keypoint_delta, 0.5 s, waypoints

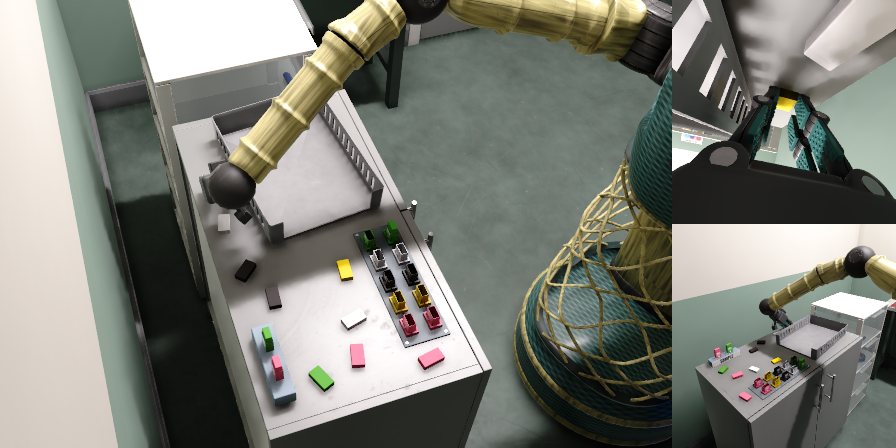R -230 1233 1100, -26 72 65, -93 0 -37, 23. Base. Camera 1264, 1 78 63, 100 -2 0

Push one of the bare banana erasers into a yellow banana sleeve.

R510460500493500497507500503 B500500500
